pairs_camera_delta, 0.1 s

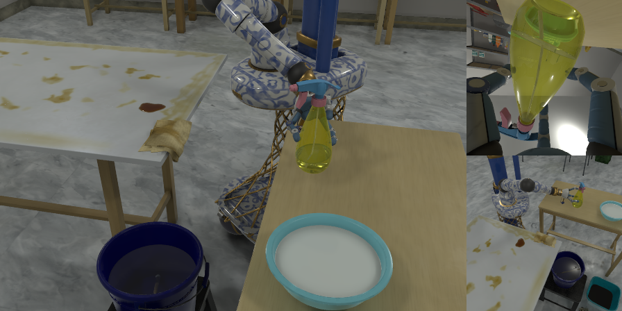R 216 -60 1195, 10 67 -73, 96 -25 -10, 87, tips 0 -59 146, 40 22 146, -43 24 147. Camera 1608, -1 -84 -55

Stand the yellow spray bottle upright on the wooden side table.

position x=+14 y=+27 z=+15 rotation rx=+0.1 ry=-1.7 rz=-0.6 grip=-15 thumb thumb_x=+1 thumb_y=+20 thumb_z=-1 index index_x=-8 index_y=-13 index_z=-2 middle middle_x=+2 middle_y=-11 middle_z=-1
